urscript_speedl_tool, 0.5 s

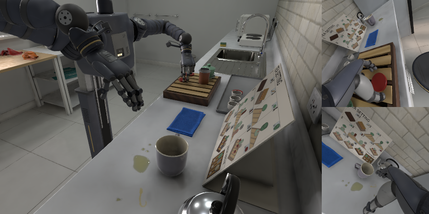R -109 240 481, 0 100 0, 92 0 -40, 96, tips 15 -12 123, 21 106 124, 4 106 125, -13 107 122, -28 104 102. L 136 398 1088, -2 100 1, -10 -1 100, 74, tips 15 -4 125, 24 -91 126, 6 -94 126, -10 -41 64, -22 -40 57. Base. Camera 1364, 0 48 88, 100 0 0

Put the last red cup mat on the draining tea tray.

speedl(in_tool([0.000, 0.000, 0.000, 0.00, 0.00, 0.00]), a=5) # right
rq_move(0) # right
set_thumb([0.000, 0.000, 0.000]) # right
set_index([0.000, 0.000, 0.000]) # right
set_middle([0.000, 0.000, 0.000]) # right
set_ring([0.000, 0.000, 0.000]) # right
set_little([0.000, 0.000, 0.000]) # right
speedl(in_tool([-0.130, -0.051, -0.171, 0.01, -0.01, -0.09]), a=5) # left
rq_move(67) # left
set_thumb([0.000, 0.000, 0.000]) # left
set_index([0.000, 0.000, 0.000]) # left
set_middle([0.000, 0.010, 0.000]) # left
set_ring([0.000, 0.000, 0.002]) # left
set_little([0.002, 0.000, 0.002]) # left
set_base([0.000, 0.000, 0.000])
